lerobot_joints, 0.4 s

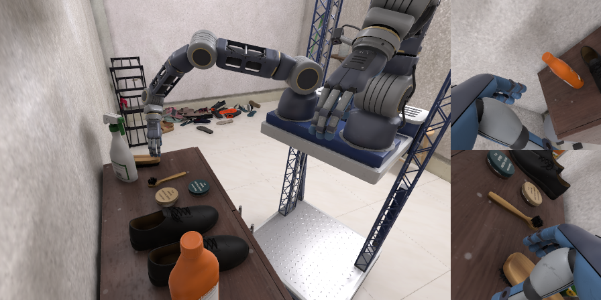R joints 38 71 -23 70 63 71 -142, 627 -493 65, -1 0 -100, 57 82 0, 74, tips 13 -4 105, 18 83 106, 3 83 105, -10 83 102. L joints -2 -6 -12 126 12 23 -19, 600 175 420, 0 0 -100, -100 0 0, 81, tips 13 10 103, 18 -89 104, 3 -89 105, -11 -90 102. Torso joints 637. Camera 991 335 592, -57 -63 -52, -75 66 1
{"right_j1.pos": 37.9, "right_j2.pos": 71.5, "right_j3.pos": -22.7, "right_j4.pos": 69.8, "right_j5.pos": 63.0, "right_j6.pos": 70.8, "right_j7.pos": -141.8, "right_grip.pos": 92, "right_thumb_x.pos": 12.6, "right_thumb_y.pos": -3.8, "right_thumb_z.pos": 104.7, "right_index_x.pos": 17.7, "right_index_y.pos": 82.5, "right_index_z.pos": 105.6, "right_middle_x.pos": 3.4, "right_middle_y.pos": 82.8, "right_middle_z.pos": 105.2, "right_ring_x.pos": -10.5, "right_ring_y.pos": 83.0, "right_ring_z.pos": 102.2, "left_j1.pos": -2.3, "left_j2.pos": -5.5, "left_j3.pos": -11.8, "left_j4.pos": 125.9, "left_j5.pos": 12.0, "left_j6.pos": 23.5, "left_j7.pos": -19.3, "left_grip.pos": 100, "left_thumb_x.pos": 12.6, "left_thumb_y.pos": 10.3, "left_thumb_z.pos": 103.3, "left_index_x.pos": 17.8, "left_index_y.pos": -89.0, "left_index_z.pos": 104.3, "left_middle_x.pos": 3.4, "left_middle_y.pos": -89.5, "left_middle_z.pos": 105.3, "left_ring_x.pos": -10.6, "left_ring_y.pos": -90.1, "left_ring_z.pos": 102.1, "t1.pos": 636.7}

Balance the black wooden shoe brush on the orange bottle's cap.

{"right_j1.pos": 38.0, "right_j2.pos": 71.8, "right_j3.pos": -22.1, "right_j4.pos": 68.6, "right_j5.pos": 63.6, "right_j6.pos": 70.0, "right_j7.pos": -141.9, "right_grip.pos": 91, "right_thumb_x.pos": 12.7, "right_thumb_y.pos": -3.8, "right_thumb_z.pos": 105.1, "right_index_x.pos": 17.7, "right_index_y.pos": 82.5, "right_index_z.pos": 105.7, "right_middle_x.pos": 3.3, "right_middle_y.pos": 82.5, "right_middle_z.pos": 105.3, "right_ring_x.pos": -10.5, "right_ring_y.pos": 82.8, "right_ring_z.pos": 102.3, "left_j1.pos": -2.2, "left_j2.pos": -5.6, "left_j3.pos": -11.8, "left_j4.pos": 125.9, "left_j5.pos": 12.1, "left_j6.pos": 23.5, "left_j7.pos": -19.4, "left_grip.pos": 100, "left_thumb_x.pos": 12.6, "left_thumb_y.pos": 10.3, "left_thumb_z.pos": 103.3, "left_index_x.pos": 17.8, "left_index_y.pos": -89.0, "left_index_z.pos": 104.3, "left_middle_x.pos": 3.4, "left_middle_y.pos": -89.5, "left_middle_z.pos": 105.3, "left_ring_x.pos": -10.6, "left_ring_y.pos": -90.1, "left_ring_z.pos": 102.1, "t1.pos": 636.7}
